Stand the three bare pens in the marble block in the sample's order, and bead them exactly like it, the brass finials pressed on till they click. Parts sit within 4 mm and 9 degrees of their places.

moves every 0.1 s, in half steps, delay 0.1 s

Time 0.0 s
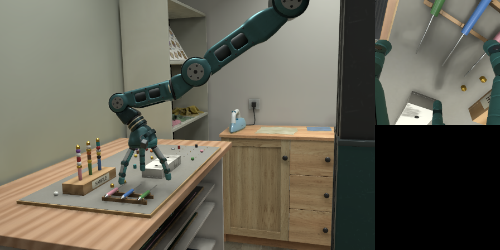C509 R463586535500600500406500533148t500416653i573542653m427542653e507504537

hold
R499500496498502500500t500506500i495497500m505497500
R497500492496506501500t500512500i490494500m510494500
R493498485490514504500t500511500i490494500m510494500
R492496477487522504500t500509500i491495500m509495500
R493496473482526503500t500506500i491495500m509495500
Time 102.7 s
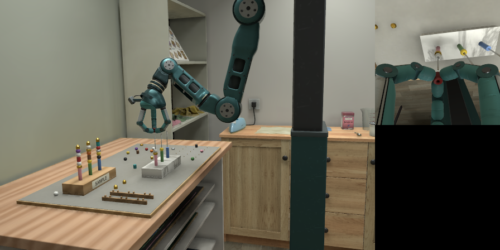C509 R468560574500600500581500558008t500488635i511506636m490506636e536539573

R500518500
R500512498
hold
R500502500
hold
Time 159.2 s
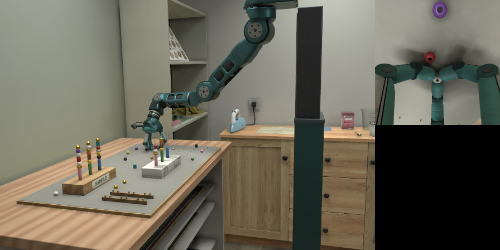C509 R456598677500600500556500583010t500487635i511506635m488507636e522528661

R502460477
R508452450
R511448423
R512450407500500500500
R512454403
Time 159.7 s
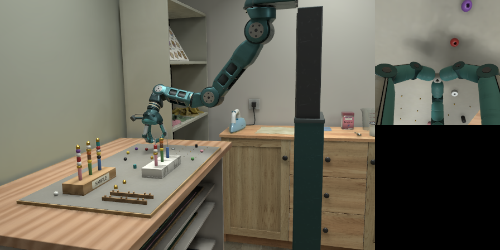C509 R457586665500600500556500583010t500487635i511506635m488507636e527534654

R514458402
R513460400
R513462400
R513462398
R513462398
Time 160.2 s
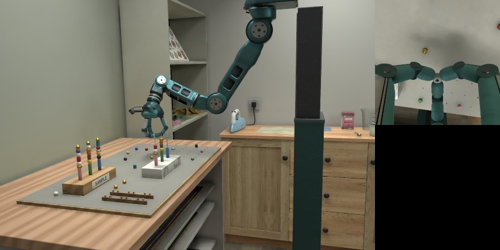C509 R461575638500600501556500583010t500487635i511506635m488507636e531540642

R513464398
R513466398
R513466398
R513468398
R513468398
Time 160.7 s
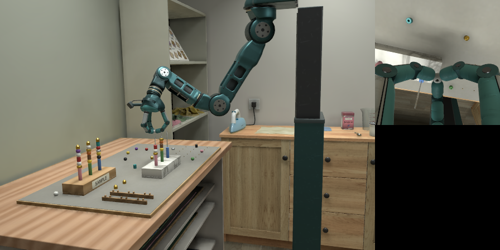C509 R464565611500600501556500583010t500487635i511506635m488507636e531540630

R513470396
R513472396
R513476398
R512480405
R509486425
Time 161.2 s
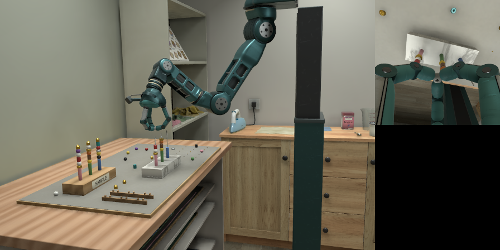C509 R467558583500600500556500583009t500487635i511506635m488507636e529538617

R506494452
R503500479
R501500494
hold
hold
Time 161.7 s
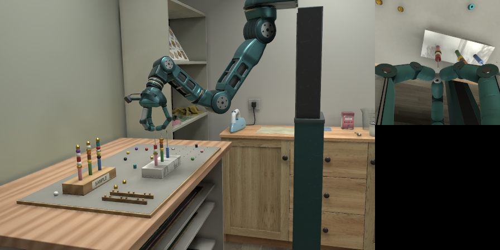C509 R469557574500600500556500583009t500487635i511506635m488507636e529536611

R500514502
R500526502
R502530502
R500526502
R500532502
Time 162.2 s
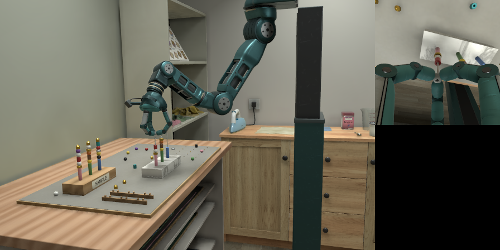C509 R469562574500600500556500583009t500487635i511506635m488507636e530537612

R500538502
R500536500
R500526500i497498498m504497497
R500514500t500501499i499499499m502499499
Rt500499500i501500500m499500500
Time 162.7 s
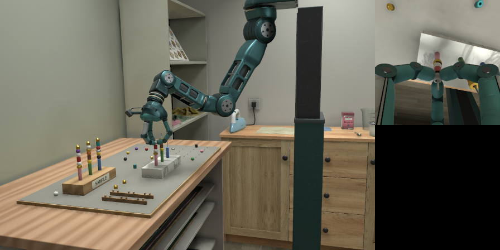C509 R469570574500600500556500583010t500487635i511507635m488507636e534539614

Rt500498500m499501500
Rt500498500i501501500m498501500
Rt500497500i502501500m498501500
Rt500495500i505503500m495503500
Ri505503500
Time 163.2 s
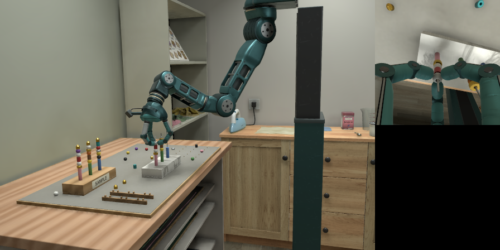C509 R469570574500600500556500583016t500483636i513508636m486508636e534539614

Rt500496501
Ri502501501
Ri501501501
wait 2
R500484500
R500466500
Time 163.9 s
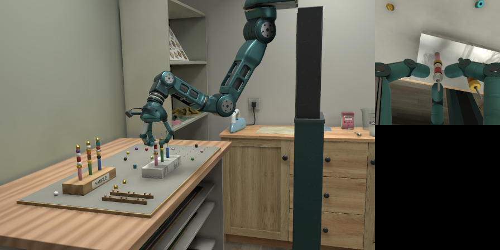C509 R469570574500600500556500583026t500479637i518510636m482511636e534539614

R498452502500502500500
R497450509500504500500
R490464534500512500500
R480484562500518500500
R472502586502524498500
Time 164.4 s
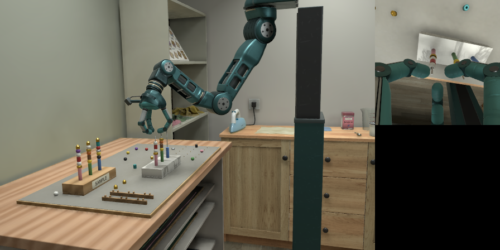C509 R467560579500600500561500579026t500479637i518510637m482511636e530537613

R468512599502528500500
R467518603500528500500
R467520601500528500500
R466524599500530500500
R468526599500532500500
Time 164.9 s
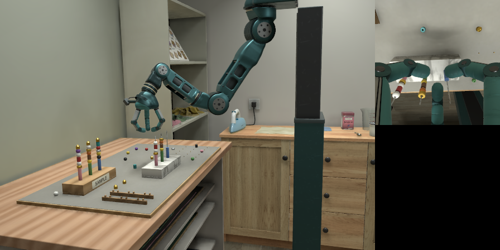C509 R459563605500600500579500561026t500479637i518510637m482511636e529538624

R468526599502532500500
R468526599502532502500
R466528599502532502500
R468530599500532502500
R468530599500530500500
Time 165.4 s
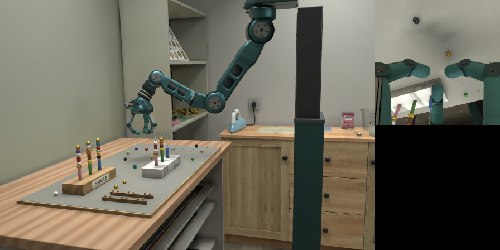C509 R450571632501600500594499535026t500479637i518510637m482511636e528538634

R468530597500530500500
R468532597502530502500
R468534597502530502500
R468538595502530502500
R468538595500530502500
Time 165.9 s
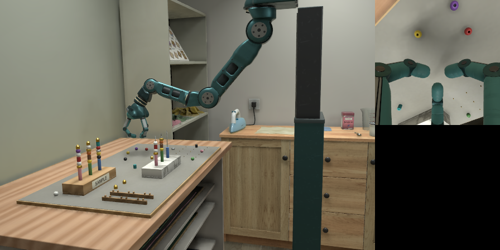C509 R441581661501600500600499505026t500479637i518510637m482511636e521532646

R471542590500528502500
R474544582502524502500
R481540556502518500500
R489528530500512502500
R494516511500506502500
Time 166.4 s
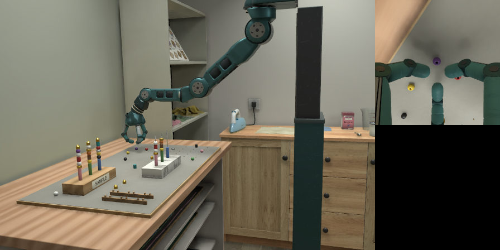C509 R435591678501600500599499486026t500479637i518510637m482511636e514523654

hold
R500498500
hold
hold
R498512500
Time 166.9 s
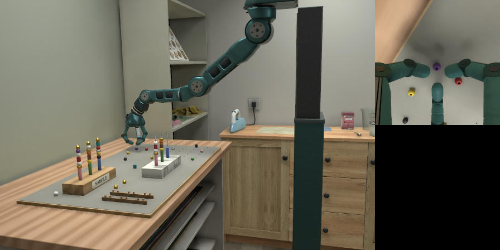C509 R435592679500600500599500484026t500479637i518510637m482511636e513522655

R498524500
R498528500
R500528500
R500520500
R500514500
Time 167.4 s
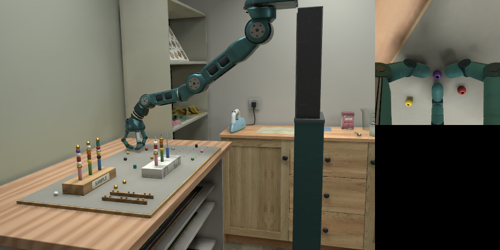C509 R435598679500600500599500484026t500479637i518510637m482511636e511518655

R500506500
hold
Rt500503500i498499500m502499500
Rt500505500i496498500m504498500
Rt500505500
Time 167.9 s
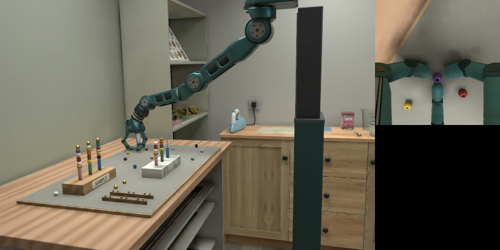C509 R435599679500600500599500484024t500480636i517510636m482510636e510517656

Rt500504500i496498500m504498500
Rt500504500i496498500m504498500
Ri496498500m504498500
Rt500504500i496498500m504498500
Rt500500499i499499499m501499499
Rt500501498i497498497m503498497
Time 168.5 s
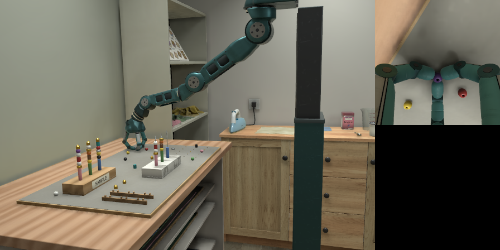C509 R435599679500600500599500484011t500486637i512507637m488507637e510517656

Rt500503497i494497495m506497495
Rt500504497
Rt500504498
hold
hold
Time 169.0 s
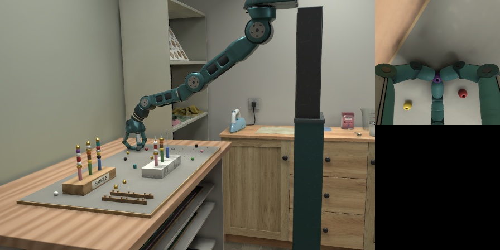C509 R435599679500600500599500484010t500487635i511507635m488507635e510517656

R498494500
R500484498
R502468489502496500500
R508456474500490500500
R517448446500482500500
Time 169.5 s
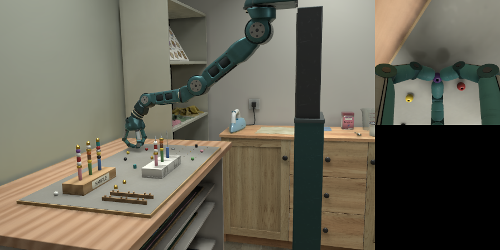C509 R435594678500600500599500486010t500487635i511507635m488507635e512521654

R529448420500476500500
R532450405500474500500
R533452399500472500500
R533456397500470498500
R533460397498470498500
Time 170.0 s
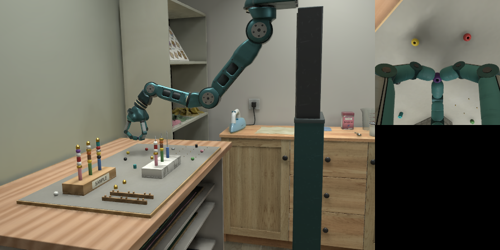C509 R443581655499600501600501509010t500487635i511507635m488507635e523534644

R531462397498470498500
R533462397500470498500
R533464397500468498500
R533464397498468498500
R533466397498470498500
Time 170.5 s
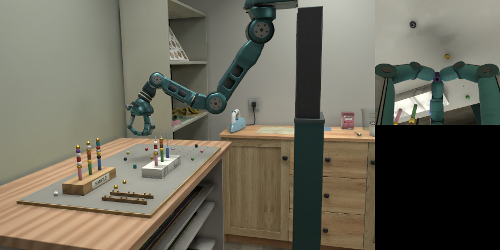C509 R451571628500600501593500537009t500487635i511506635m489506635e529539634

R533466397500470500500
R533468397500470500500t500504498i495496498m504496498
R535470397500470498500
R535470397498472498500
R535472395498472498500t500505497i496496497m504496497
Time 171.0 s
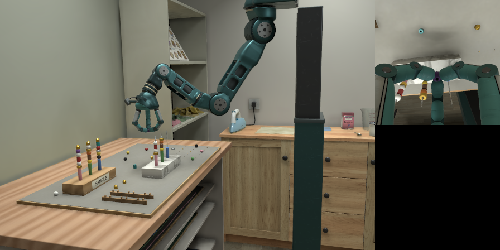C509 R461562600500600501579500561009t500487636i511506636m489506635e530539623

R533476397500474498500i496496497m504496497
R532480403500476500500i496496496m504496497
R524486425498482500500i496496496m504496497
R516494453498488500500i496496496m504496497
R508500478i496496497m504496497
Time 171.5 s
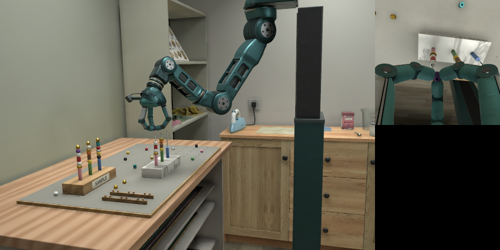C509 R468557576500600501565500576009t500487636i511506636m489506636e530537612

R503500493500498498500i496496497m504496497
R500500500i496496497m504496497
Ri496496497m504496497
Ri496496497m504496497
Ri496496497m504496497
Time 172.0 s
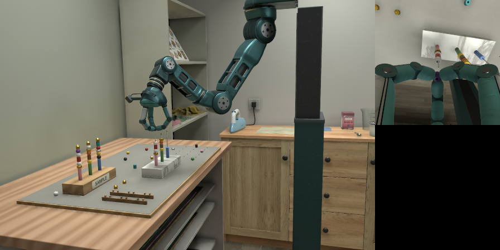C509 R469557574500600501563499577009t500487636i511506636m489506636e529536611

R500504502i496496497m504496497
R501512504i496496497m504496497
R501520504i496495497m504496497
R500524502i496495497m504496497
R500520500i496495497m504496497
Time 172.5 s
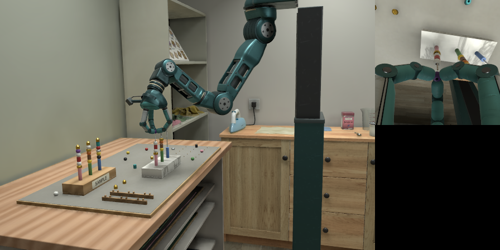C509 R469560575501600500563499577009t500487636i511506636m489506636e531537611

R500516500i496495496m504496497
Ri496495496m504496497
R500504500i496495496m504496497
Ri496495497m504496497
Ri496495497m504496497
Ri496495497m504496497
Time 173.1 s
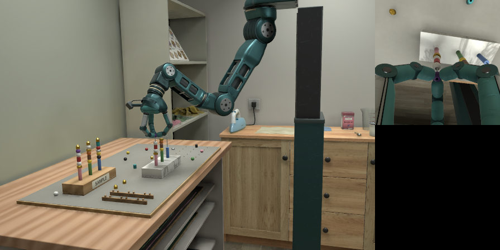C509 R469563575500600501563499577009t500487636i511506636m489506636e532538612

Ri496495497m503496497
R500504500i496495496m503496497
R500512500i496495496m503496497
R500518500i496495496m503496497
R500518498i496495496m503495497
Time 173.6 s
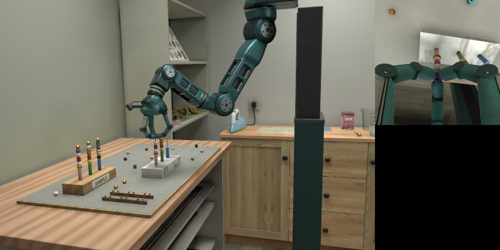C509 R469565575500600500563499577009t500487636i511506636m489506635e532538612

R500512500t500502498i498498498m502498498
R500506500t500501500i499500500m501500500
Rt500499500i501500500m499500500
Rt500498500i501501500m498501500
Rt500498500i502501500m498501500
Rt500497500i503501500m497502500
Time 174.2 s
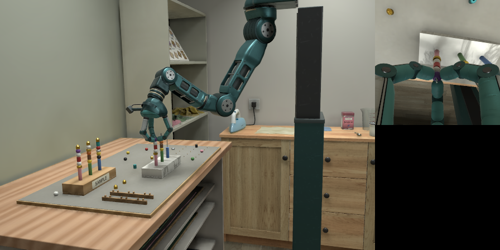C509 R469567574500600500563499577012t500485636i512507636m488507636e533539613

Rt500494500i506504500m495503500
hold
hold
Rm498501501
hold
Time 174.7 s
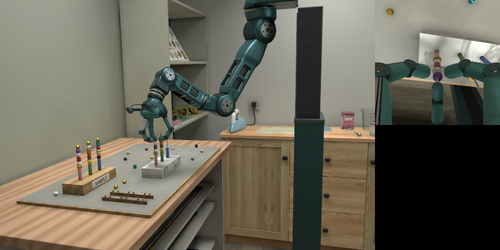C509 R469567574500600500563499577025t500479636i518510636m483510636e533539613

hold
R500484500
R498468502
R492464510500504500500
R484472523500508500500
R466490549500514500500
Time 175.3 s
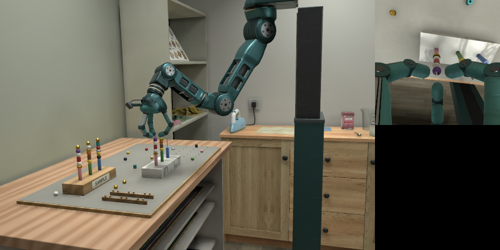C509 R468562575500600500564499577026t500479636i518511636m482510636e531538612

R450508574500518500500
R440522586500522500500
R438530588500526500500
R438534588500526502500
R440538586500526502500
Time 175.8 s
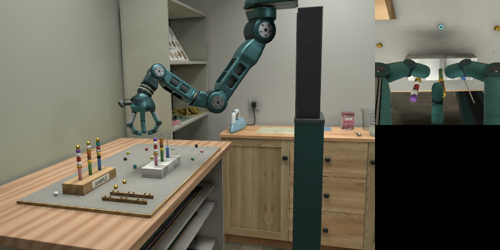C509 R455564594501600500577499564026t500479636i518511636m482510636e526536620

R442542585500526502500
R441546583500526502500
R441550583502526502500
R445554581502526500500
R449560572500524502500
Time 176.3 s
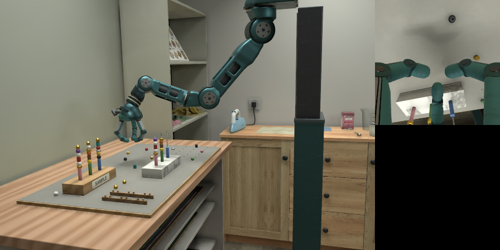C509 R440576616501600500590499544026t500479636i518511636m482510636e520532628

R456564562500522502500
R471556542500516502500
R485542519500510502500
R495522505
hold
